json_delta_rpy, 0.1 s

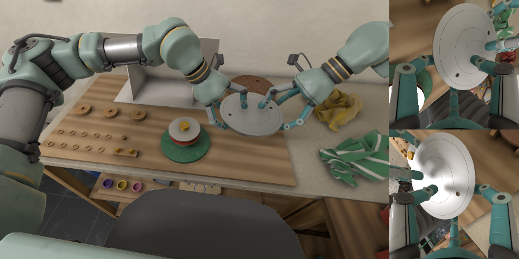R 486 -165 1009, -6 57 -82, 8 -82 -57, 73, tips 0 -44 146, 39 23 147, -38 23 147. L 469 -40 1009, 10 -57 -82, 14 -81 57, 73, tips 0 44 146, 38 -23 147, -39 -23 147. Base. Head 8 50. Camera 103 9 1357, 63 9 -77, 14 -99 0

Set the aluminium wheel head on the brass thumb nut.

{"right": {"position": {"x": -6.9, "y": 22.1, "z": -0.8}, "rotation": {"roll": -0.1, "pitch": 0.1, "yaw": -2.6}, "grip": 0.48}, "left": {"position": {"x": -1.6, "y": 21.9, "z": -0.2}, "rotation": {"roll": 0.0, "pitch": 0.0, "yaw": -2.3}, "grip": 0.49}}
